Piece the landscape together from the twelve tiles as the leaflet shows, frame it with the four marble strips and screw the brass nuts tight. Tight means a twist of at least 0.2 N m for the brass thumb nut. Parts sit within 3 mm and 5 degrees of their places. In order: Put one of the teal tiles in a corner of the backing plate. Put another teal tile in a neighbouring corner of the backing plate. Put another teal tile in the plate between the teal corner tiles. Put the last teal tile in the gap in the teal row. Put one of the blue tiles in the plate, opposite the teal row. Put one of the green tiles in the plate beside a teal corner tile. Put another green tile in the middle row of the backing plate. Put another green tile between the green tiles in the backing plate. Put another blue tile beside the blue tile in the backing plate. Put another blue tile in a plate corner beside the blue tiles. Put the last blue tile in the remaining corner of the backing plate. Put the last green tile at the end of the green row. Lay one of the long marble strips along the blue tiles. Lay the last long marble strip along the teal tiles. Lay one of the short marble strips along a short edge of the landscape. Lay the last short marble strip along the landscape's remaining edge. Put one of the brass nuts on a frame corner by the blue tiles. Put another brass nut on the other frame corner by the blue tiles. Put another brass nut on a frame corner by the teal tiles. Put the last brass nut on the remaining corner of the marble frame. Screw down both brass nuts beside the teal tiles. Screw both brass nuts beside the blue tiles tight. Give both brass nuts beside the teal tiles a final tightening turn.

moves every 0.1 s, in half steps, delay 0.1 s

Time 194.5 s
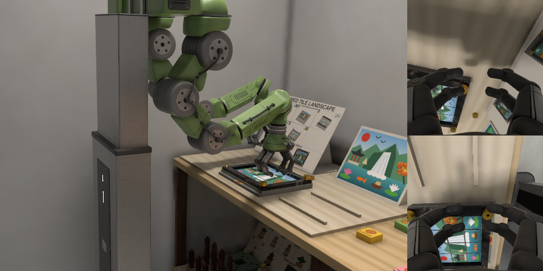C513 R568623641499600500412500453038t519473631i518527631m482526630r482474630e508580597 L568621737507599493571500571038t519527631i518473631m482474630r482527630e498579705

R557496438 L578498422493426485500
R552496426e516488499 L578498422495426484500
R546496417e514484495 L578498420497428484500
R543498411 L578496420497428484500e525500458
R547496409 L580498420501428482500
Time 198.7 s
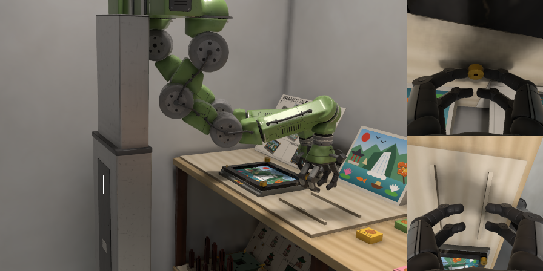C513 R594621603500600500423500436034t519475631i518525631m482525631r482475630e518574596 L614636693531593522441500581021t519519630i518482629m482490626r482510626e517576681

R450500582502416500500e474504504 L441426508500474500500t500496498i500506497m500498501r500502501
R462500581502422500500 L409452509500458500500i500507497m500501500r500499500
R467500584502426500500e499508508 L391478510500450502500t500495497i500508496m500502499r500498499
R468500582502428502500 L387494511500446502500i500509496m500503499r500497499
R456498573502426502500 L385500513500444502500t500494497
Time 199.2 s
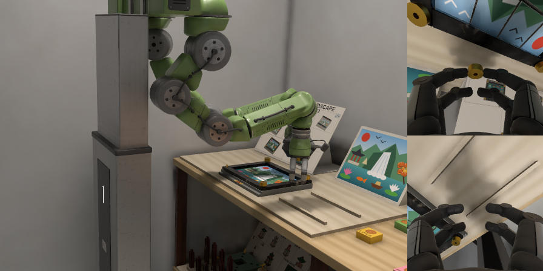C513 R582621624500600500487500401034t519475631i518525631m482525631r482475630e511574597 L596621695524592530422501562021t519518630i518482630m482489628r482511628e506582680

R445500558502428500500 L385500513500444502500
R439500537502438500500 L385500511500446502500
R436498521502446500500 L385500511500446502500
R433498511500448500500e462504475 L385502511500444502500t500496498i500507497m500499501r500501501e470508502
R431500507500450500500 L387502511502444504500i500506497m500498501r500502501
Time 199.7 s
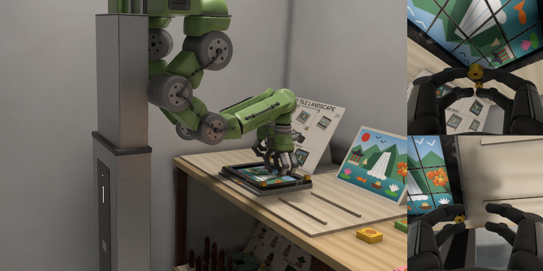C513 R568621638500600500547500412034t519475631i518525631m482525631r482475630e505572595 L566621698508593537402502518020t519518630i518482630m482491627r482509627e488590680

R439502505500456502500 L389502514502446502500
R452500504500464502500 L386502515500446502500i500505498m500498501r500502501
R470498504500480502500 L389502514500448502500t500497498
R488498501e496508496 L399506512500452502500m500499500r500501500
L429514509500464502500t500496498i500506497
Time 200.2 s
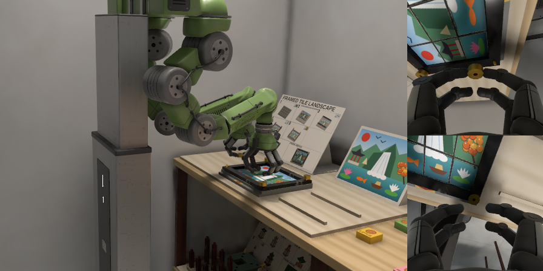C513 R554621639500600500575500434034t519475631i518525631m482525631r482475630e498572589 L536621701490593536405501470021t519518630i518482630m482489628r482511628e468585682

L459520507502478502500i500507497m500501499r500499499
L482514503
L494504500500498502500t500497499i500504499m500498501r500502501
Lt500498499i500503499
Lm500497501r500503501
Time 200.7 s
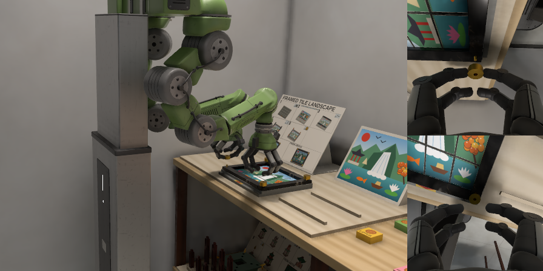C513 R554621639499600500575500434034t519475631i518525631m482525631r482475630e498573589 L525624703483593534412501453021t519519630i518482630m482489628r482511628e460583682

Li500504498
Lt500497499
hold
Lm500501500r500499500
hold
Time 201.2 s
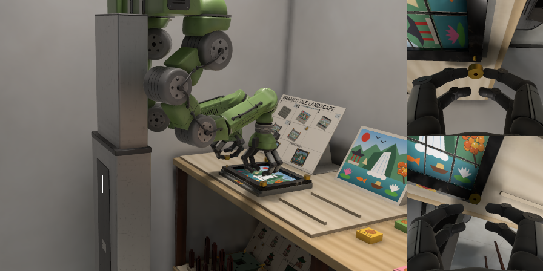C513 R554621639499600500575500434034t519475631i518525631m482525631r482475630e498573589 L525624703483593533412500453022t519519631i518482630m482486629r482514629e461583682

L498500498
hold
L500500500
R500508500502492498500 L500508500
R502524498502478498500 L500522500
R502538496500468498500 L500528500
R504544498500468498500 L500524502
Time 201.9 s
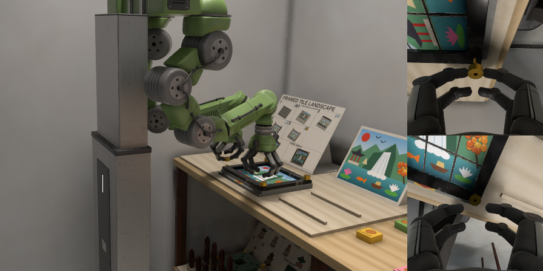C513 R554624639500600500579500439034t519475631i518525631m482525631r482475630e497574589 L525627703483593533412500453022t519519631i518482630m482487629r482513629e461585682

R502542498500476498500 L500518500
R500532498500488500500 L500514500
R500518500 L498510500
R500506500 L498504500
hold
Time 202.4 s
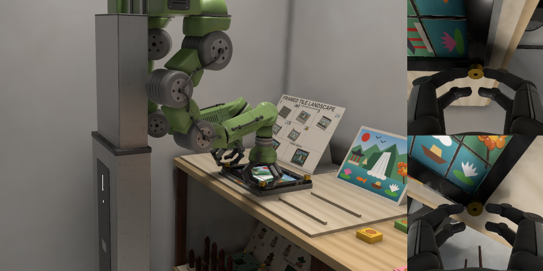C513 R555633639500600500589500454034t519475631i518525631m482525631r482475630e497577588 L525632703483593533412500453021t519519630i518482630m482487629r482513629e461588682

R498500500
R498500500
Lt500499499i500502499
Lt500500501i500501500
Lt500501500i500499500m500499500r500501500
Lt500502500i500498500m500498500r500502500
Lt500502500i500497500m500497500r500503500
Lt500503500i500497500m500496500r500504500
Lt500507501i500492500m500489501r500510501
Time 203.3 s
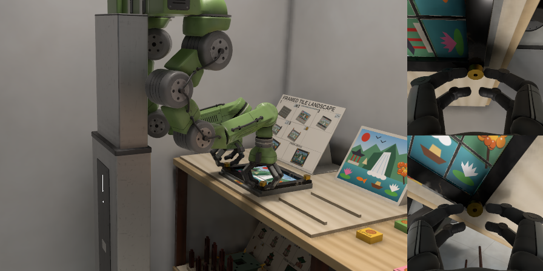C513 R555634639500600500589500454034t519475631i518525631m482525631r482475630e497577588 L525632703483593533412500453026t519521631i518479630m482485629r482515629e461589682

Lt500506500i500495500r500510501
Lt500503500m500492501r500508501
Lm500496501r500504501
Lr500502501
hold
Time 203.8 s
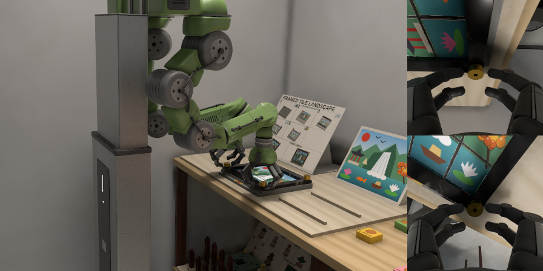C513 R555634639500600500589500454034t519475631i518525631m482525631r482475630e497577588 L525632703483593533412500453038t519527631i518474630m482474630r482526630e461589682

L498490500
L498470500
L498456500487494493500
L496452500463484481500
Re500502500 L494462500454480472500e470474498
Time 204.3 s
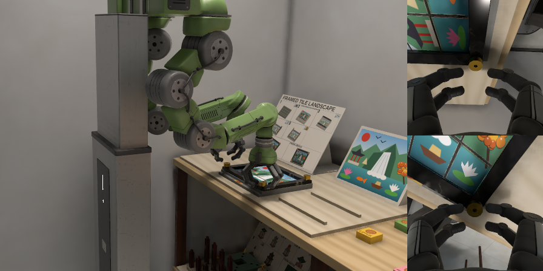C513 R555634639500600500589500454034t519475631i518525631m482525631r482475630e497577588 L525625703486596526413500450038t519527631i518474630m482474630r482527631e460586682

L494480500462482475500e468486494
L496494498475488482500e478500494
L498500498489494491500
hold
hold
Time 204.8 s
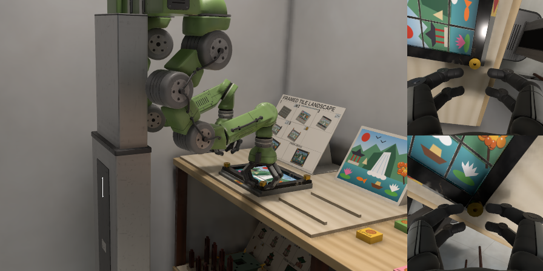C513 R555633639500600500589500454034t519475631i518525631m482525631r482475630e497578588 L525622702500600500420500441038t519527631i518474630m482474630r482527631e455583681

hold
L496514498500474502500t500498500i500502500m500502500r500498500
L492530493500446502500t500495498i500505498m500505498r500495498
L493540491500434500500t500498500i500501500m500501500r500498500
L495542492500436500500r500500501
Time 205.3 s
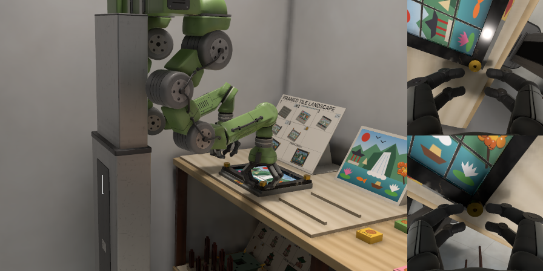C513 R555633639500600500589500454034t519475631i518525631m482525631r482475630e497578588 L524626701499600500437500422032t519524630i518476629m482476630r482524630e454586681

L496538496500458500500r500502501
L498528498t500501500i500499501
L498516498
L498504500500500500500
hold
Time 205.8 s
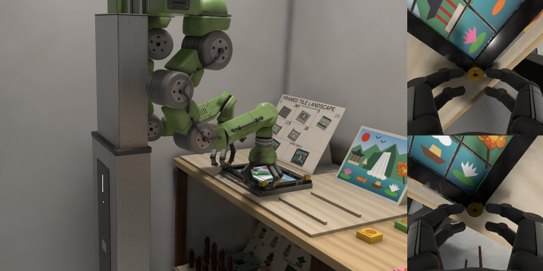C513 R555634639500600500589500454034t519475631i518525631m482525631r482475630e497578588 L524634700499600500458500409034t519525631i518475631m482475630r482525631e453592680

hold
Rt500502500i500497500m500497500r500503500 L498500498t500497500i500503500m500502500r500497500
Rt500508500i500495500m500492500r500508500 Lt500494500i500508500m500508500r500492500
Rt500510500i500495500m500495500r500505500 Li500505500m500507500r500495500
Rt500503500i500495500m500495500r500505500 Li500505500r500495500
Rt500496500i500495500m500495500r500505500 Lt500498500i500501500m500504500r500495500
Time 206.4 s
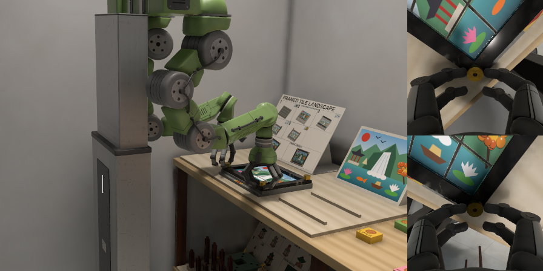C513 R555634639500600500589500454024t519481631i518521631m482520631r482480631e497578588 L524634700499600500458500409024t519520631i518480631m482481630r482520631e453592680

Rt500497499i500498499m500498499r500502499 Lt500502499i500503499m500502499r500498499
Rt500502498i500494497m500496498r500504498 Lt500500498i500507497m500505498r500495497
Rt500506497i500491495m500493496r500507496 Lt500497497i500510495m500508496r500493495
Ri500490495m500493496r500507496 Lt500495498i500510495r500493496
Rt500507498i500488495m500492497r500508497 Lt500493498i500512495m500507497r500493498
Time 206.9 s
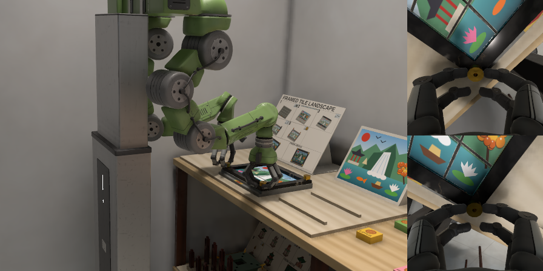C513 R555634639500600500589500454021t519481630i518518630m482514629r482486628e497578588 L524634700499600500458500409022t519520629i518482630m482487628r482513628e453592680

Lr500495499
Rt500507498 Lt500493498i500512495m500504499
R498498500500504498500m500499500r500501500 L498500500500504498500m500502500r500498500
R496500502500520500500t500505498i500490496m500501501r500499501 L500500502500520500500t500495498i500511495m500500501r500500501
R492500503500540500500t500504498i500492497m500502502r500498502 L502500504500542500500t500496498i500509496m500498501r500501501
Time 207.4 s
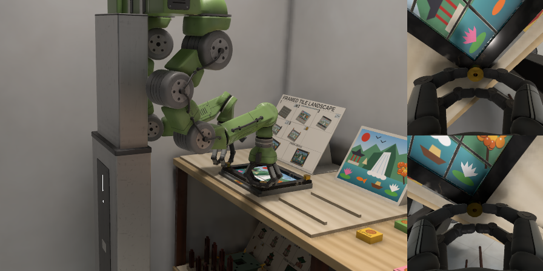C513 R555633639501600500588500453020t519482630i518518631m482507626r482493626e497578588 L524634700499600500457500410020t519518630i518482631m482494626r482507626e453592680

R489500507502574500500t500503498i500493497m500504502r500496502 L505500508500572500500t500497499i500508497m500497502r500503502
R489500511502602500500t500502499i500494498m500504502r500496502 L509500511500598500500t500498499i500506498m500496502r500504502
R491500515500614500500t500501499i500495498m500504502r500496502 L511500509500610500500t500498500i500505499m500496502r500504502
R493500517500616500500i500496498 L514500505500612500500t500499500r500503502
R497498518500616502500i500495498 L516500503500612500500m500498501r500502501
